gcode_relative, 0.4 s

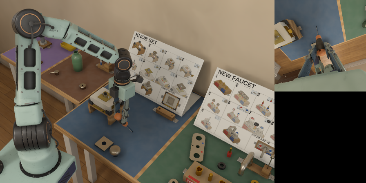R 366 -155 979, -7 2 -100, -35 -94 1, 32. Base. Camera -475 -615 1963, 68 31 -66, 42 -91 1

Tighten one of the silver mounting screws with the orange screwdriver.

G91 G1 X36.3 Y47.5 Z11.0 A8.0 B20.4 C1.2 S0.0
